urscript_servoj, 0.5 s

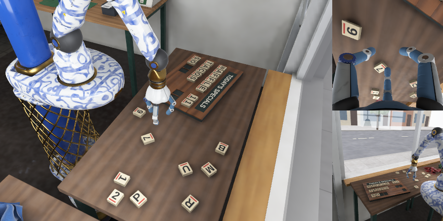R joints 8 29 11 125 -10 27 25, 431 10 68, 0 1 -100, 97 -25 0, 63, tips 0 -40 147, 34 19 147, -34 20 147. Torso joints 575. Base. Camera 768 -626 777, -31 65 -69, 90 44 0
servoj([0.1472, 0.5083, 0.1892, 2.1790, -0.1758, 0.4677, 0.4281])
rq_move(142)
set_thumb([0.000, -0.040, 0.147])
set_index([0.034, 0.019, 0.147])
set_middle([-0.034, 0.020, 0.147])
set_torso([0.575])
set_base([0.000, 0.000, 0.0000])

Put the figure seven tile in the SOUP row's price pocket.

servoj([0.2931, 0.5390, 0.1063, 2.1592, -0.1127, 0.4532, 0.5653])
rq_move(143)
set_middle([-0.034, 0.019, 0.147])
set_base([0.000, 0.000, 0.0001])
